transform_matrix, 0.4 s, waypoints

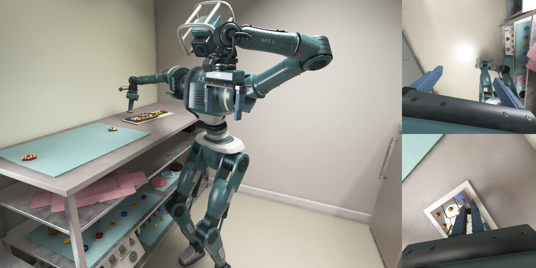R 99 -769 946, 21 -2 -98, -8 -100 0, 11. L 318 375 1180, 0 0 -100, 0 -100 0, 110. Base. Camera 801 833 1335, -62 -71 -32, -76 65 3
right matrix: 0.975 -0.080 0.208 0.099 -0.078 -0.997 -0.019 -0.769 0.209 0.002 -0.978 0.946; gripper: 0.011
left matrix: 1.000 0.002 0.002 0.318 0.002 -1.000 0.000 0.375 0.002 0.000 -1.000 1.180; gripper: 0.110
base: 0.000 0.000 0.000

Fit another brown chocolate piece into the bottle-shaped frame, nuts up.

right matrix: 0.978 0.040 0.205 0.045 0.039 -0.999 0.009 -0.775 0.206 -0.001 -0.979 0.936; gripper: 0.008
left matrix: 1.000 0.002 0.001 0.318 0.002 -1.000 0.000 0.375 0.001 0.000 -1.000 1.180
